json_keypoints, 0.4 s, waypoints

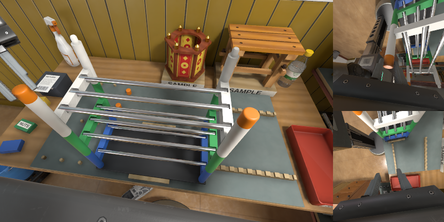R 359 -297 520, -13 14 -98, 99 8 -12, 44. L 287 314 494, -33 -51 -79, 83 -55 0, 26. Base. Head 9 54. Camera 120 8 717, 58 9 -81, 15 -99 0
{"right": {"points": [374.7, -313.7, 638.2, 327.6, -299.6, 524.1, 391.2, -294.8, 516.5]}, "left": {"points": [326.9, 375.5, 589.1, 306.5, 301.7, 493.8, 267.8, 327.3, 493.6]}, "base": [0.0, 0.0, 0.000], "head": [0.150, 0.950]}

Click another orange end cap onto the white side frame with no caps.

{"right": {"points": [377.0, -310.8, 639.0, 329.6, -297.0, 525.0, 393.2, -292.2, 517.3]}, "left": {"points": [328.4, 377.9, 591.4, 296.8, 312.0, 495.7, 280.1, 323.0, 495.8]}}
